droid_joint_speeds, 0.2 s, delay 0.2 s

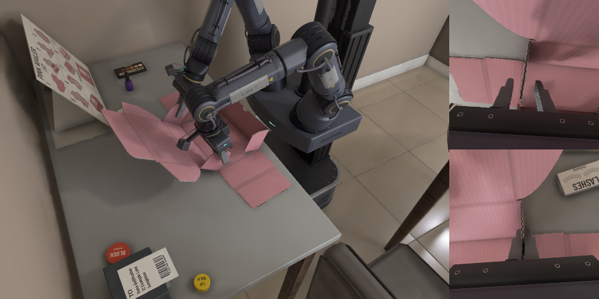R joints -37 35 -7 95 -41 40 52, 538 -7 59, 48 4 -87, 7 -100 0, 2. L joints -9 38 -10 68 -12 89 9, 512 232 70, -24 -1 -97, 8 -100 0, 35. Torso joints 312. Base. Camera 832 794 800, -34 -58 -74, -86 50 1

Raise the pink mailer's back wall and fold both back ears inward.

[-0.03, 0.01, -0.03, 0.02, -0.03, -0.01, 0.06, 1.00, 0.00, 0.00, 0.00, 0.00, 0.00, 0.00, 0.00, 0.68, 0.000, 0.000, 0.000, 0.00]
